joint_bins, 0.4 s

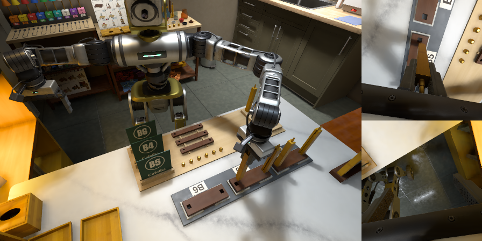R joints 110 103 -87 131 -78 110 -150, 249 -401 1032, 0 0 -100, 0 -100 0, 110. L joints 89 46 -88 78 -91 91 -42, 526 283 949, 0 -1 -100, -96 -26 0, 20. Torso joints 402. Base. Camera 854 4 1512, -70 10 -71, 16 99 -1

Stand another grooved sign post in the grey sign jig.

128 128 128 128 128 128 128 255 125 120 127 119 126 125 127 1 128 128 128 128
